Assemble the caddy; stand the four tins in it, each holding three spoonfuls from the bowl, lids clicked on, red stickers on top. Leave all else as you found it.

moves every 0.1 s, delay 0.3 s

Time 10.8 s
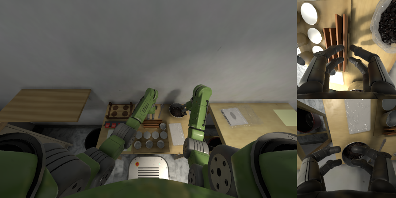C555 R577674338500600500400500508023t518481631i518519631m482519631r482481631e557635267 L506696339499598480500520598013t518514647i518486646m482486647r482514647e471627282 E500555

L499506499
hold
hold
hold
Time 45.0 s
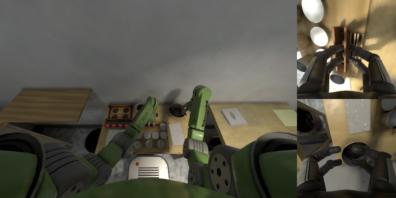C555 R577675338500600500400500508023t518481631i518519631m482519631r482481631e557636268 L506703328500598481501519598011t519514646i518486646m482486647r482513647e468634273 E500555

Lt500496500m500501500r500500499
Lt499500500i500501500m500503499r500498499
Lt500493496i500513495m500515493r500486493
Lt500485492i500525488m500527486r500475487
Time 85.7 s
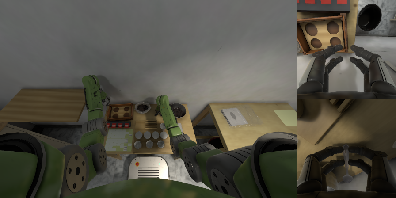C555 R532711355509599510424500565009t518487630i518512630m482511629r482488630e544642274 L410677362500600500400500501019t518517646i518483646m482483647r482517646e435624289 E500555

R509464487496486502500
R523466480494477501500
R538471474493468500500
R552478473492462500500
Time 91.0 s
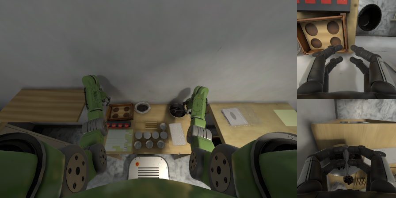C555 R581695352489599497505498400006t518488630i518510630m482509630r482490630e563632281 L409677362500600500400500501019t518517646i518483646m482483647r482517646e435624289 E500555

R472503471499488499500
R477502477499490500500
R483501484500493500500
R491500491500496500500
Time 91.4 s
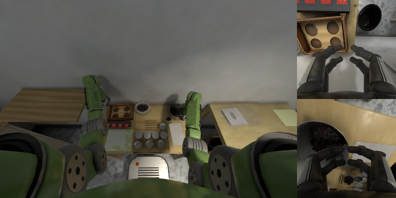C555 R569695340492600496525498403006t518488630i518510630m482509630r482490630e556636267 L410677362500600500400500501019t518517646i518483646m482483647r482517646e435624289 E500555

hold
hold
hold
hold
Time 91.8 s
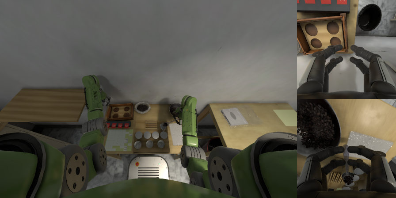C555 R561696333494600495535498406006t518488630i518510630m482509630r482490630e553638260 L410677362500600500400500501019t518517646i518483646m482483647r482517646e435624290 E500555

hold
R500499499500500499500
R499494499503500493500
R498488498506500486500
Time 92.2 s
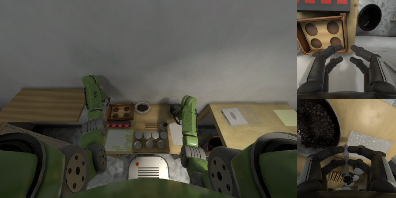C555 R561696333493600495535497406006t518488630i518510630m482509630r482490630e553638260 L410677362500600500400500501019t518517646i518483646m482483647r482517646e435624289 E500555

R495484496508500480500
R492481495509500477500
R489479495510500476500
R488479494510500475500
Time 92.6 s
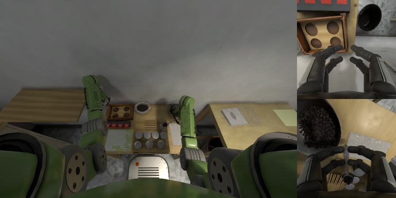C555 R561694333503600499535498406006t518488630i518510630m482509630r482490630e552638256 L410677362500600500400500501019t518517646i518483646m482483647r482517646e435624289 E500555

R486479493510500475500
R483479492509500475500
R480481491509500475500
R479484491509500476500
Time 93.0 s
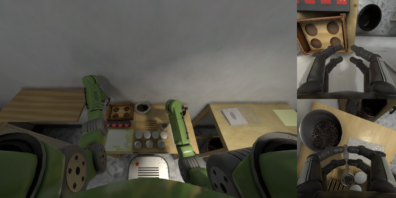C555 R558685331538592513534499406005t518488630i518510629m482509629r482490630e550638248 L410677362500600500400500501019t518517646i518483646m482483647r482517646e435624290 E500555

R481487492509500479500
R485489493507500484500
R496485497502500493500
R508479503499501501500
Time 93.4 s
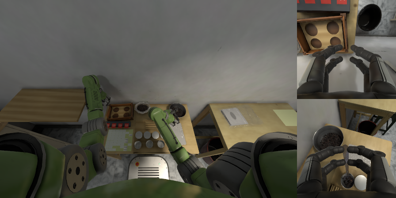C555 R551676328567570525535500406005t518488630i518509629m482509629r482490630e549637247 L410677362500600500400500501019t518517646i518483646m482483647r482517646e435624290 E500555

R523479512498504504500
R535482522499508503500i500498499
R546489533500512501500m500498499r500503498
R553496539500515500500
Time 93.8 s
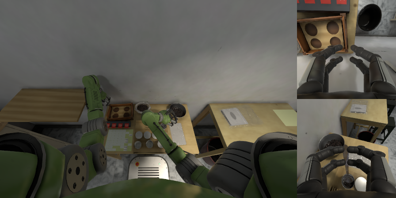C555 R549669328575560528534501406005t518488630i518509629m482509629r482490630e548636248 L410677362500600500400500501019t518517646i518483646m482483647r482517646e436624290 E500555

R556499542500516499500
R556500542501515498500
R550505537501513499500
R542513529501511501500t500501499
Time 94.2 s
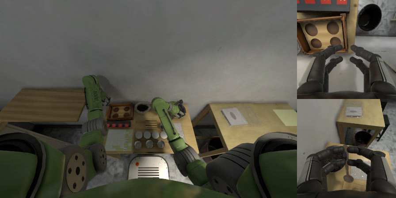C555 R569664343578562512515500401005t518488630i518509629m482509629r482490630e545634265 L410677362500600500400500501019t518517646i518483646m482483647r482517646e435624290 E500555

R528528517501506503500
R515540506501502504500
R507539500501500504500
R503531499501499505500
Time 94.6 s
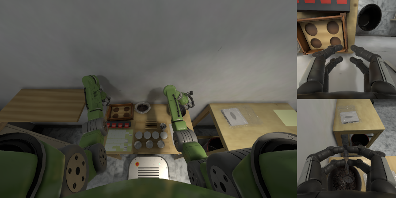C555 R587667355579561498498500400005t518488630i518509629m482509629r482490630e547631279 L410677362500600500400500501019t518517646i518483646m482483647r482517646e435624289 E500555

R499528499501499513500
R496527499501499522500
R493525499501500526500
R491523499501500526500
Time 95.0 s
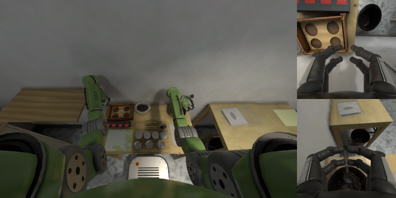C555 R592682357576565496495500400005t518488630i518509629m482509629r482490630e548633283 L410677362500600500400500501019t518517646i518483646m482483647r482517646e435624289 E500555

R491516499501500522500
R492509499501500518500
R494504499501500516500
R497501499500499516500
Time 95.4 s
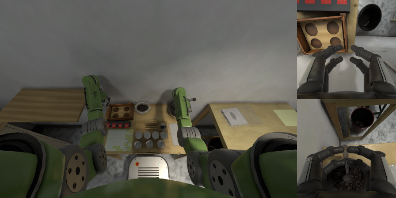C555 R588694357550587497495499400005t518488630i518509629m482509629r482490630e553633282 L410677362500600500400500501019t518517646i518483646m482483647r482517646e435624289 E500555

R500500499500500517500
R501499499500500518500
R504499499500500519500
R506497499501500520500
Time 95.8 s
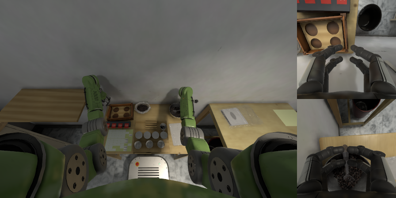C555 R585697357527596497496498400005t518488630i518509629m482509629r482490630e556633282 L410677362500600500400500501019t518517646i518483646m482483647r482517646e435624289 E500555

R507493499501500517500
R505489498500499513500
R499492496500496507500
R493497493500491502500
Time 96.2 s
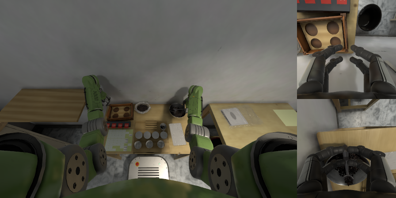C555 R585697357500600498497498400005t518488630i518509629m482509629r482490630e563630285 L410677362500600500400500501019t518517646i518483646m482483647r482517646e435624289 E500555

R487500488500486500500t500503499i500498500m500497500r500504499
R482500484500481499500
R477501482500478499500
R475500481500477500500t500502499m500498499r500503498
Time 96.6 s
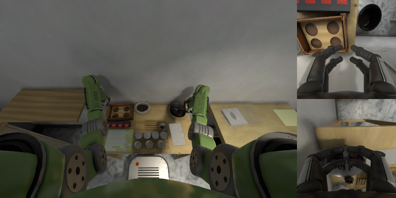C555 R585694356488599497504498400004t518488630i518508629m482508629r482491630e565629285 L409677362500600500400500501019t518517646i518483646m482483647r482517646e435624289 E500555

R472501480500477500500t500501500i500499500m500499500r500502499
R470501479500477500500i500500501r500501499
R468501478500477500500t500500499m500500499
R466501476500477500500t500500499m500501500
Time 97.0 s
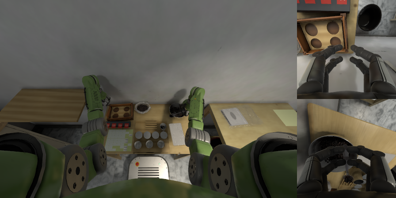C555 R576694349491599494533498406004t518489630i518509629m482508630r482491631e561632278 L410677362500600500400500501019t518517646i518483646m482483647r482517646e435624289 E500555

R465501475500477500500i500501500r500500499
R463501473500477500500
R461501471500477500500
R460501470500477500500
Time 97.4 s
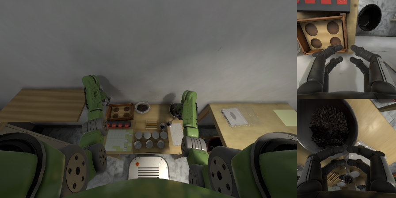C555 R560695339494600492567498425004t518488631i518509630m482509630r482491631e553634266 L410677362500600500400500501019t518517646i518483646m482483647r482517646e435624289 E500555

R461501470500478500500
R465501471500480500500
R473501477500485501500
R481500484500490501500
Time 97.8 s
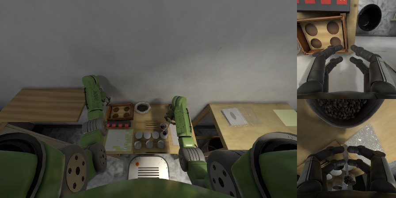C555 R546696328498600491586497449005t518488630i518510630m482509630r482490630e550635256 L410677362500600500400500501019t518517646i518483646m482483647r482517646e435624289 E500555

R491500491
hold
hold
hold
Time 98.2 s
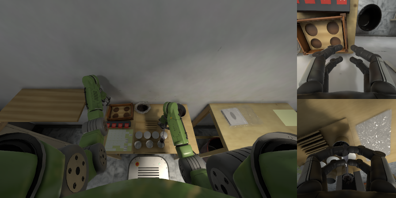C555 R533696319500600492596497471006t518488631i518510630m482509630r482490631e550636248 L410677362500600500400500501019t518517646i518483646m482483647r482517646e435624290 E500555

hold
R500494498507500498500
R500488496515500496500
R499484492521500494500
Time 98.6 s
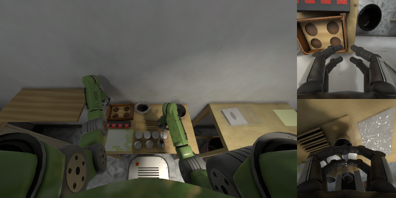C555 R533696318500600491596497471006t518488631i518510630m482509630r482490631e550636248 L410677362500600500400500501019t518517646i518483646m482483647r482517646e435624290 E500555

R499482489524500493500
R498480487526500493500m500499500
R497478486526500493500i500499500r500502499
R496479484526500493500
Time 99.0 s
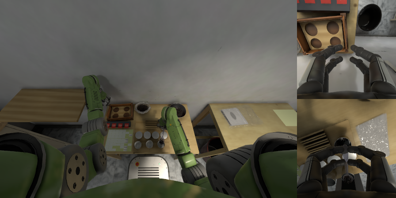C555 R533691317507599514595498470006t518488630i518510630m482509630r482490631e555636232 L410677362500600500400500501019t518517646i518483646m482483647r482517646e435624289 E500555

R496480482526500493500
R495481479526500493500
R495483478525499493500e550495524
R495487480522499494500e537499535
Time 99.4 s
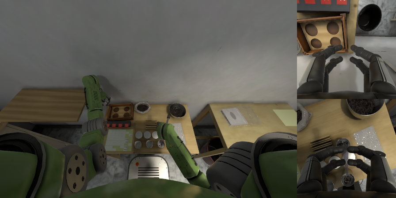C555 R532683313516588545595499469005t518488630i518510630m482509630r482490631e567634222 L410677362500600500400500501019t518517646i518483646m482483647r482517646e435624290 E500555

R496489485518500495500e520500534
R498485495509501498500e506502516 Le500498500
R502481505500502500500
R512480516496506501500
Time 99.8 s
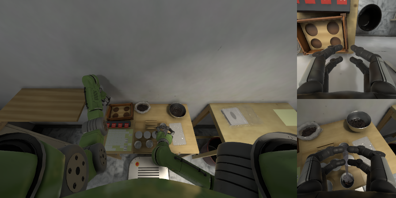C555 R530674305522565573596501470005t518488630i518510630m482509630r482490631e586630229 L410676362500600500400500501019t518517646i518483646m482483647r482517646e435624290 E500555

R524481525496512501500
R536488533498520500500
R545495539500526499500
R549499542501529499500
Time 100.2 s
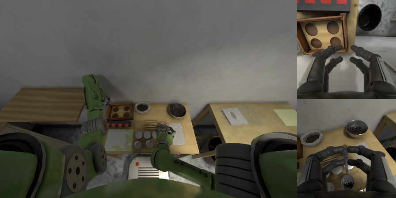C555 R531666307525561575594502467005t518488631i518509630m482509630r482490631e586630228 L410676362500600500400500501019t518517646i518483646m482483647r482517646e435623290 E500555

R550499542501530499500
R548499539501530498500
R547499537501530498500
R545499536501530499500
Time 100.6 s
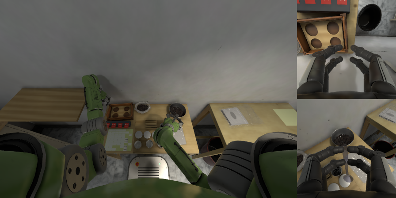C555 R550664323549563561578501437005t518488631i518509630m482509630r482490631e566635224 L410676362500600500400500501019t518517646i518483646m482483647r482517646e435623290 E500555

R543499536501530499500
R541499536501529499500
R539500534501528499500
R533508528500524500500
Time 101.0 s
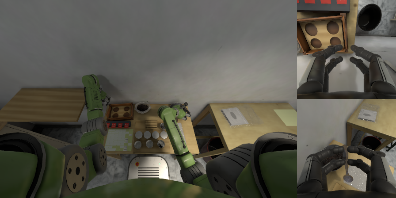C555 R573663340573561531539501408006t518488631i518509630m482509630r482490631e549638251 L410676362500600500400500501019t518517646i518483646m482483647r482517646e435623290 E500555

R525520519500519502500
R515532507501511503500
R507539498501504504500
R502536494501500504500
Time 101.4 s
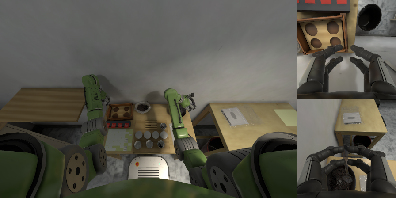C555 R587665351580560504505500400006t518488631i518509630m482509630r482490631e547635272 L410676362500600500400500501019t518517646i518483646m482483647r482517646e435623289 E500555

R501528495501499505500
R500525496501499513500
R499525497500499521500
R495523500500500523500
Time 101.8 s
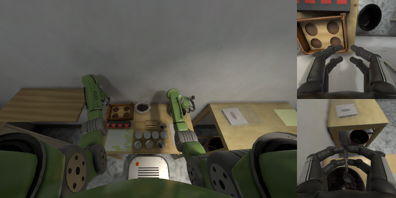C555 R591681352576565497495501400006t518488631i518509630m482509630r482490631e549636277 L410676362500600500400500501019t518517646i518483646m482483647r482517646e435623289 E500555

R492519503501500522500
R491513505501500519500
R491507505500500518500
R494505504500500519500r500501499
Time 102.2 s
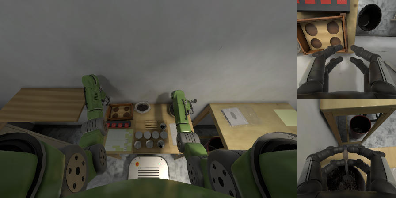C555 R590690352559581497495499400006t518488631i518509630m482509630r482490631e551636276 L410676362500600500400500501019t518517646i518483646m482483647r482517646e435623289 E500555

R498504503501500520500
R500502502501500519500
R501500502501500518500
R503499502500500520500
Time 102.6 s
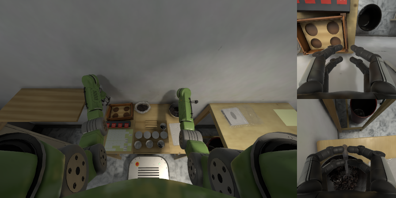C555 R586695354534594497495498400006t518488631i518509630m482509630r482490631e555635279 L410676362500600500400500501019t518517646i518483646m482483647r482517646e435623289 E500555

R505497502500500520500
R506493501501500517500
R504489498501499512500
R496491494500497507500
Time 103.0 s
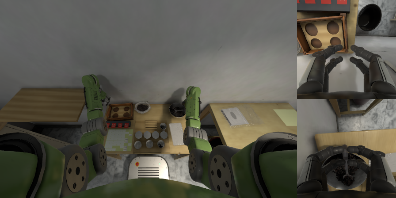C555 R585696356507600497496498400006t518488631i518509630m482509630r482489631e561633282 L410676362500600500400500501019t518517646i518483646m482483647r482517646e435623289 E500555

R487497488500493503500
R478500482500489500500
R471500478500486499500
R468501476500485499500
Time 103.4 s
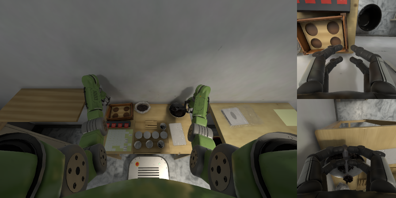C555 R584693354488599497500497400006t518488631i518509630m482509630r482489631e564631282 L409676362500600500400500501019t518517646i518483646m482483647r482517646e435623289 E500555

R466501476500485500500
R465501475500484500500
R465501475500484500500
R464501474500484500500
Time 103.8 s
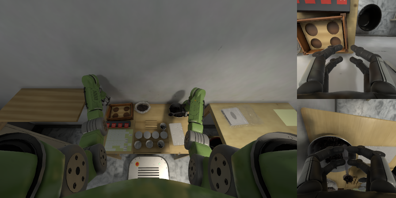C555 R573694345490599496520498402006t518488631i518509630m482509630r482489631e558635272 L410676362500600500400500501019t518517646i518483646m482483647r482517646e435623289 E500555

R462501474500484500500
R461501473499485500500
R460501473499485500500
R460501472500484500500
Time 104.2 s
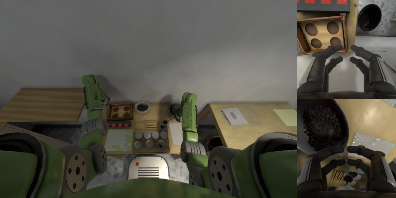C555 R557694335492600494542498409006t518488631i518509630m482509630r482489631e552638260 L410676362500600500400500501019t518517646i518483646m482483647r482517646e435623289 E500555

R460501472500484500500
R459501472500485500500
R461501473500486501500r500502499
R469501478500489501500
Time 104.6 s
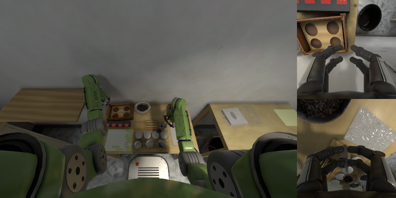C555 R540695324495600493562497422006t518488631i518509630m482509630r482489631e550638250 L410676362500600500400500501019t518517646i518483646m482483647r482517646e435623290 E500555

R478500484499492501500
R489500491499496501500
hold
hold
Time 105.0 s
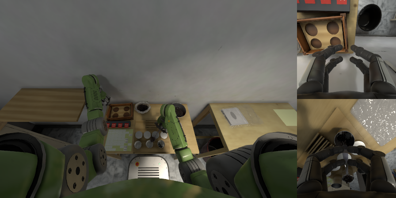C555 R525695314497600492576497435006t518488631i518509630m482509630r482489631e550639245 L410676362500600500400500501019t518517646i518483646m482483647r482517646e435623290 E500555

hold
hold
R499494498506500495500
R498488497512500490500
